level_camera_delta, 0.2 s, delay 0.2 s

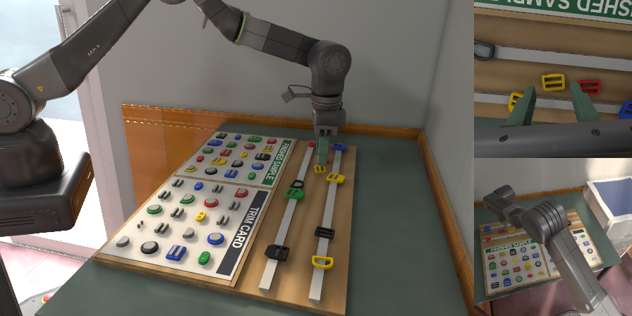R 196 386 821, 0 100 0, 11 0 99, 45. Camera 439, -1 43 90, 100 2 0

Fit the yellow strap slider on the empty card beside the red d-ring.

R500521500500499500500
